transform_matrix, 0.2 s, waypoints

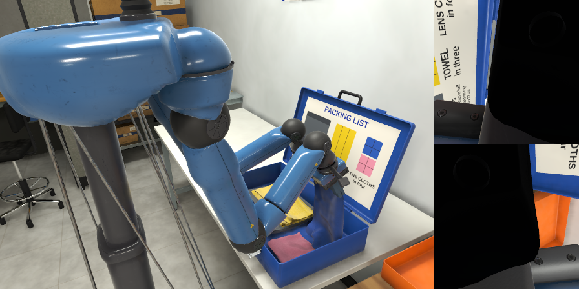R 553 -117 266, 46 0 -89, 89 1 46, 2. L 553 -3 267, 46 0 -89, -89 0 -46, 2. Base. Camera -82 -726 850, 32 84 -43, 92 -38 -7
right matrix: -0.008 0.886 0.463 0.553 1.000 0.010 -0.001 -0.117 -0.006 0.463 -0.886 0.266; gripper: 0.002
left matrix: -0.002 -0.889 0.459 0.553 -1.000 0.003 0.001 -0.003 -0.003 -0.459 -0.889 0.267; gripper: 0.002
base: 0.000 0.000 0.000

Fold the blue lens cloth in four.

right matrix: -0.008 0.895 0.446 0.569 1.000 0.010 -0.002 -0.117 -0.006 0.446 -0.895 0.255; gripper: 0.003
left matrix: -0.002 -0.898 0.440 0.569 -1.000 0.003 0.001 -0.002 -0.002 -0.440 -0.898 0.256; gripper: 0.003
